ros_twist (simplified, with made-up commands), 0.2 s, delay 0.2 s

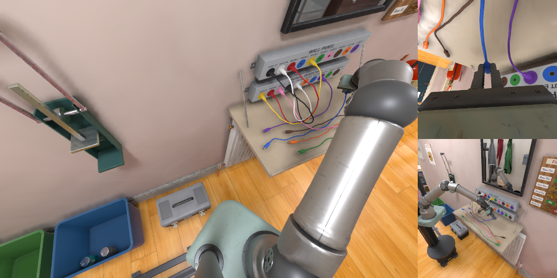R 831 8 972, 63 -6 -78, -14 97 -18, 12. Camera -12 190 1476, 42 31 -85, 59 -81 0

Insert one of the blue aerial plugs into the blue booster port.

twist: {linear: {x: -0.022, y: 0.064, z: 0.008}, angular: {x: -0.20, y: -0.07, z: 0.68}}
gripper: {position: 0.000}
